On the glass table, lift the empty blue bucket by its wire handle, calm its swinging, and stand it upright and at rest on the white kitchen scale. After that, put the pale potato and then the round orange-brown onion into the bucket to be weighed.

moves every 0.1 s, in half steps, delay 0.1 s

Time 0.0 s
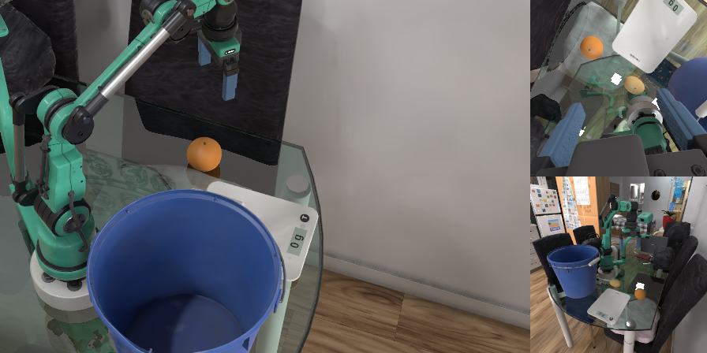C552 R502740487500600500547500412076

hold
R500502498498500498500
R501504496496500497500
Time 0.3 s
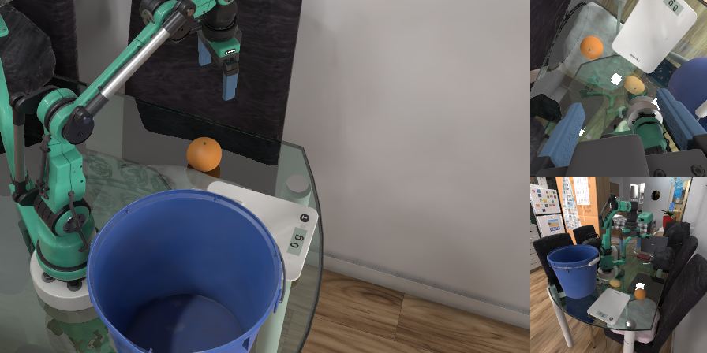C552 R502740487500600500547500412076

R503508490491498495500
R504512483485498492500
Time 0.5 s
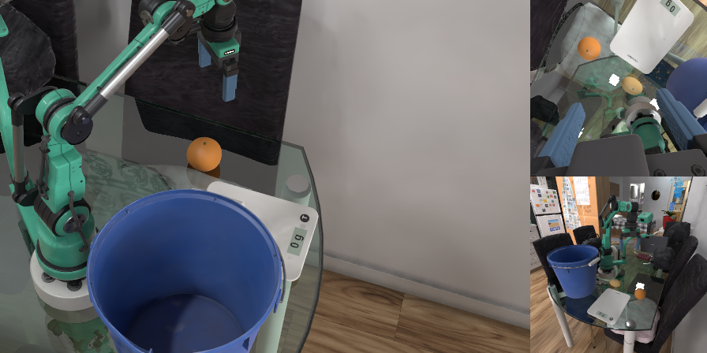C552 R502741486502600498547497412076

R507516479478498489500
R509520475472498486464
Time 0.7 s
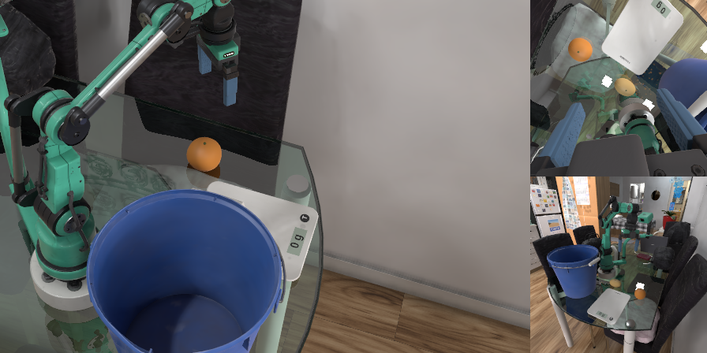C552 R502742484505599491548490413076

R508524469468498484500
R508522469470498484500
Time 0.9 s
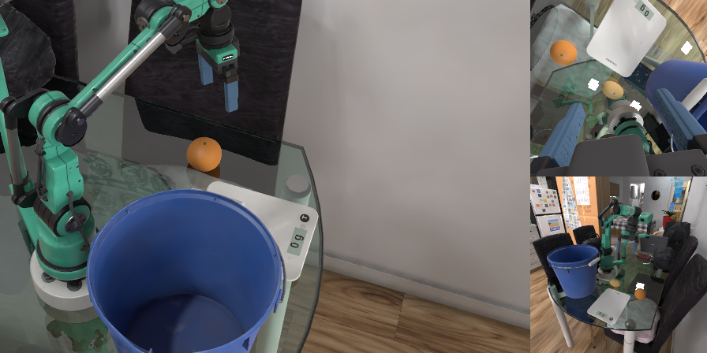C552 R503745481511597480548477415075

R510522468467496482500
R508522469467496482500
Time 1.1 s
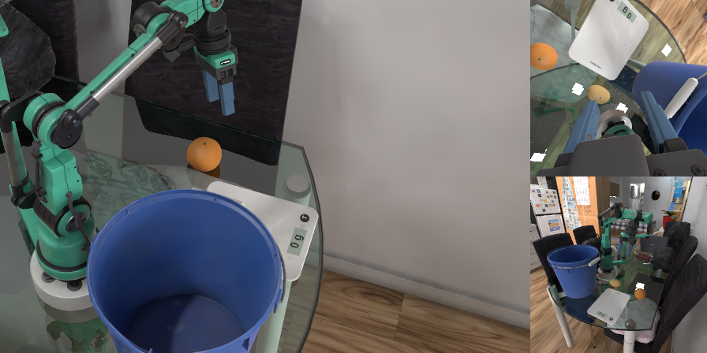C552 R504747478516595471547467418044

R508520469467498482500
R508518469467498482500
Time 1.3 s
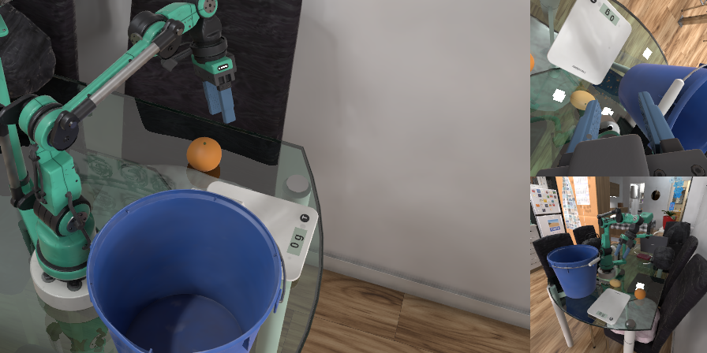C552 R505749475523589460545454424040

R506520469467496482500
R506518469467496482500
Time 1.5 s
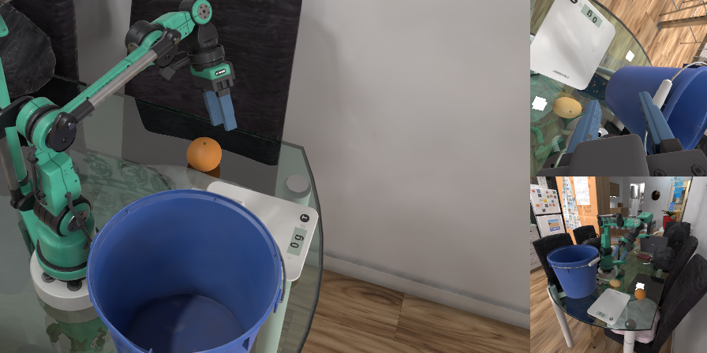C552 R506751471529582450542442430040

R506516471467498482500
R504516471469498482500
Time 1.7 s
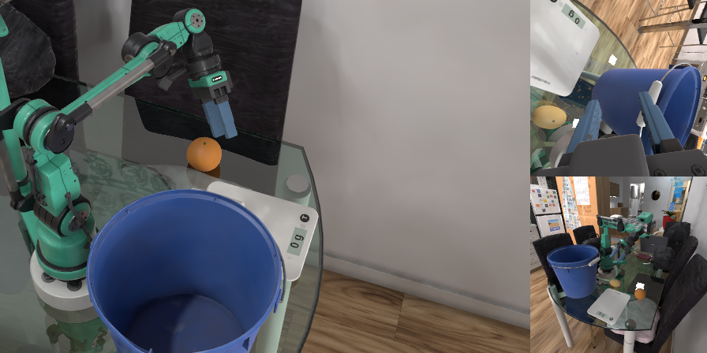C552 R507754467536570439538429441040

R502516471469498482500
R502516469467498482500
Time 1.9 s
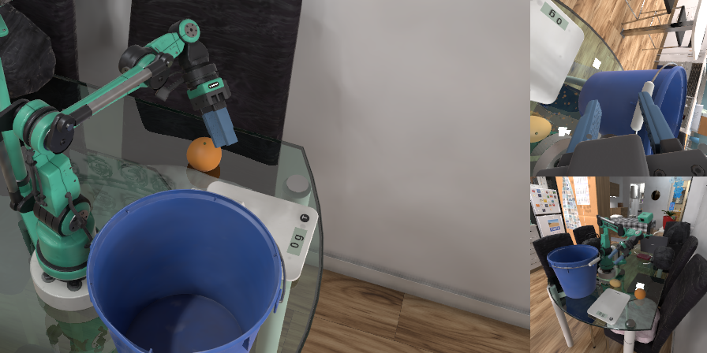C552 R507756464541560432533420450040

R502514471467498482500
R500514472467498480500
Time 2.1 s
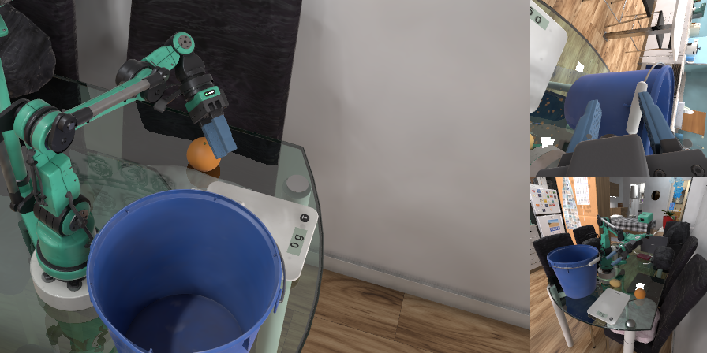C552 R507757461546548425528412461040

R498512472469498482500
R498510472469496482500
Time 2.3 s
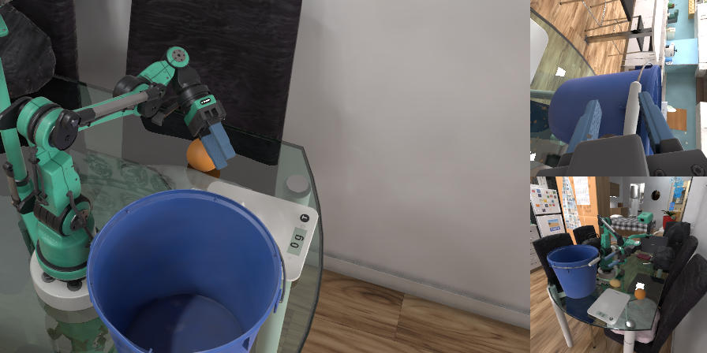C552 R507759458549535420521406472040

R496510472467496482500
R497508474469498482500
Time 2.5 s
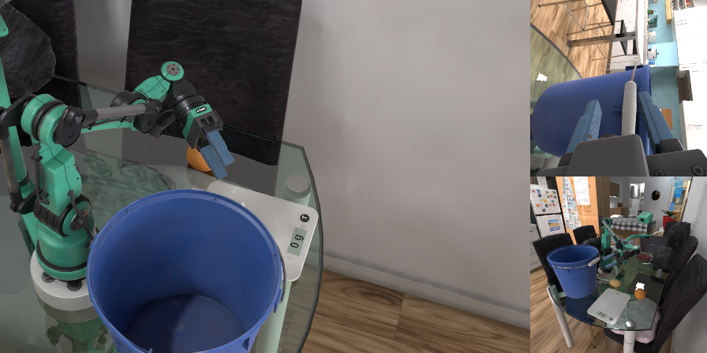C552 R507760454553522418515402484040

R495504476474498483500
R493502481478498487500
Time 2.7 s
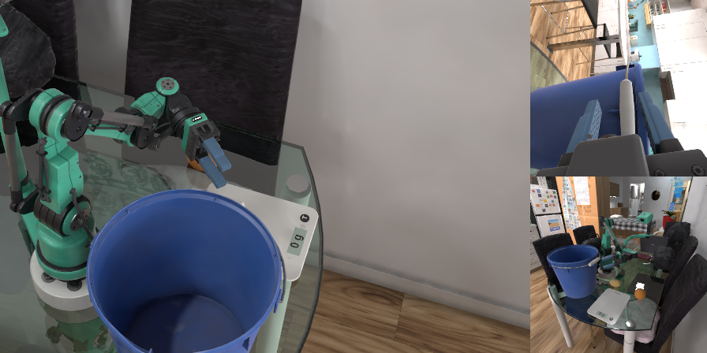C552 R507761452554509416508400495040

R496502486483500492500
R499502490489500493500
